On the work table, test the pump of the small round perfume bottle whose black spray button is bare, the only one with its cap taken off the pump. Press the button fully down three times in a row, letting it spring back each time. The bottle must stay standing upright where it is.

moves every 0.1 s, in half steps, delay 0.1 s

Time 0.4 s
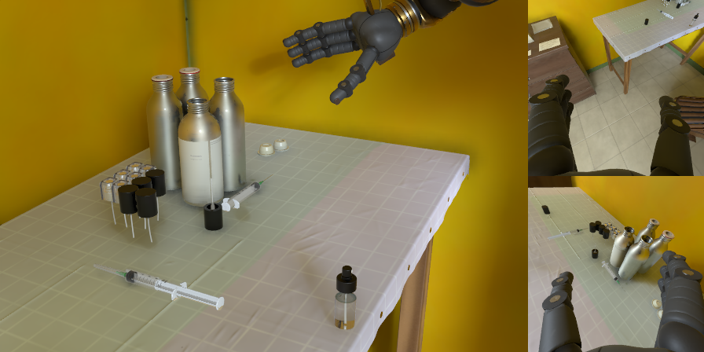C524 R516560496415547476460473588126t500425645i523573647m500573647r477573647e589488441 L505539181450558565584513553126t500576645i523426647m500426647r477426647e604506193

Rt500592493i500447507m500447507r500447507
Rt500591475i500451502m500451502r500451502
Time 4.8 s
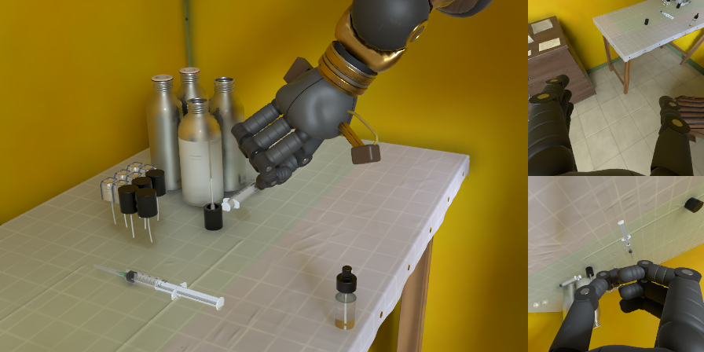C524 R498572418448584517435474429000t500500645i523511609m500512608r477511609e592480445 L504539181450558565584512553126t500576645i523426647m500426647r477426647e604506193

R544498455520478477500
R544498459518478475500
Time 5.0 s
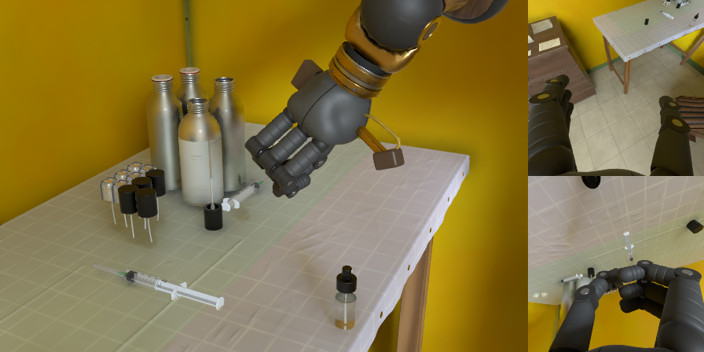C524 R502572413454587520439486422000t500500645i523511609m500512608r477511609e595485443 L504539181450558565584512553126t500576645i523426647m500426647r477426647e604506193

R545498461518478475500
R543500463516476476500 L500498500
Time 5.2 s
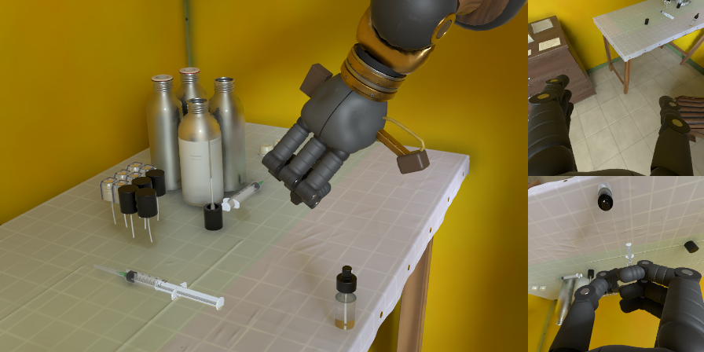C524 R507572408461589523445497416000t500500645i523511609m500512608r477511609e597491440 L505540181450558565584512553126t500576645i523426647m500426647r477426647e604506193

R538500466516476476500 L498500500
R536500470517478474500
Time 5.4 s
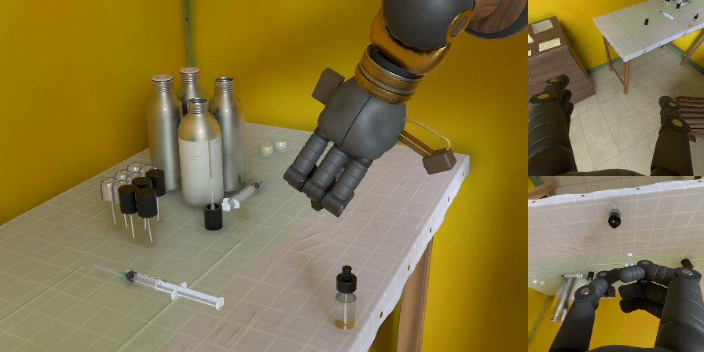C524 R513572403468591526456510411000t500500645i523511609m500512608r477511609e601499435 L505539181450558565584513553126t500576645i523426647m500426647r477426647e604506193

R533500471515478474500
R529500474514480476500
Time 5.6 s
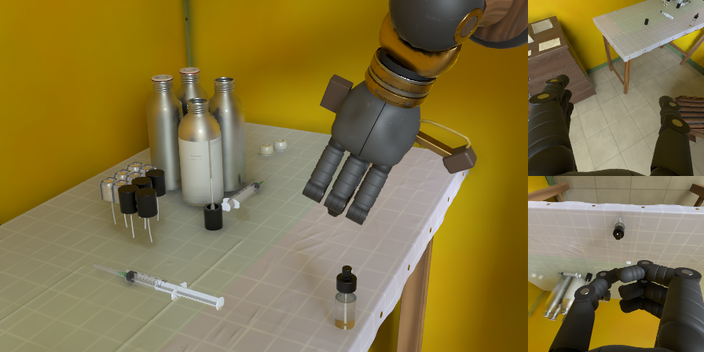C524 R516572400473592528463517409000t500500645i523511609m500512608r477511609e602503432 L504539181450558565584512553126t500576645i523426647m500426647r477426647e604506193

R524500480514482478500
R515500486509486483500
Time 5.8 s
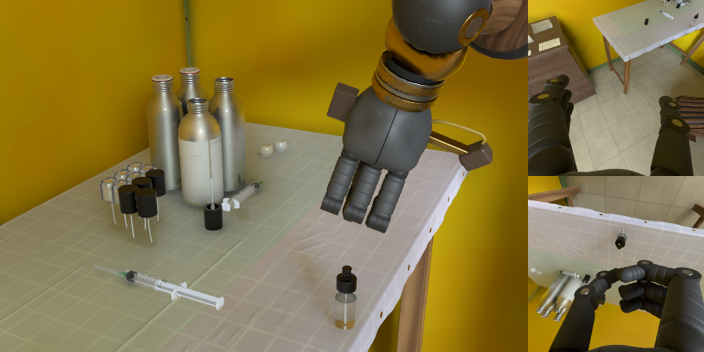C524 R521572397481593532474526407000t500500645i523511609m500512608r477511609e604512424 L504539181450558565584512553126t500576645i523426647m500426647r477426647e604506193

hold
R500500500502500498500
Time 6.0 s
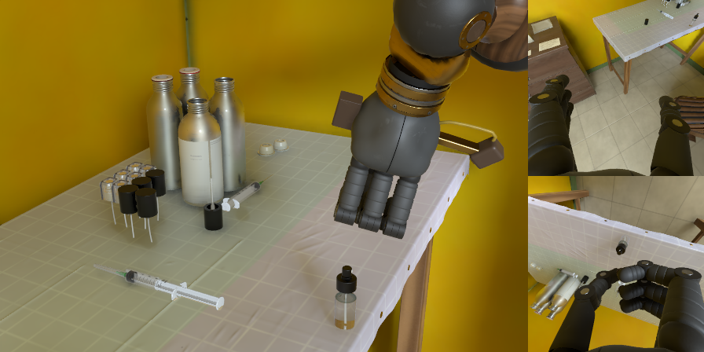C524 R522572396484593533479530407000t500500645i523511609m500512608r477511609e604513422 L505539181450558565584512553126t500576645i523426647m500426647r477426647e604506193

hold
hold
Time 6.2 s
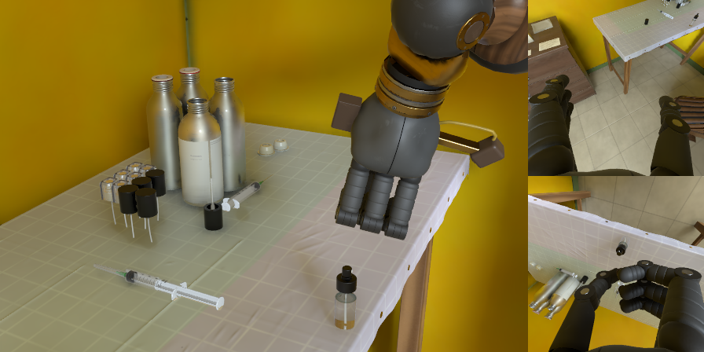C524 R522572396484593534480531407000t500500645i523511609m500512608r477511609e604514421 L505540181450558565584512553126t500576645i523426647m500426647r477426647e604506193

hold
L500500500
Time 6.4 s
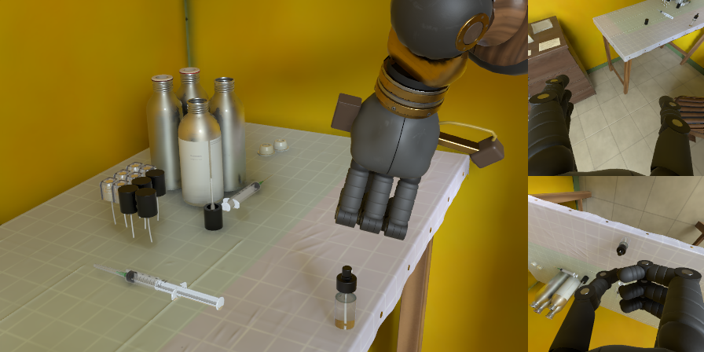C524 R522572396484593534480531407000t500500645i523511609m500512608r477511609e604514421 L505539181450558565584512553126t500576645i523426647m500426647r477426647e604506193

R500504502
R490524512
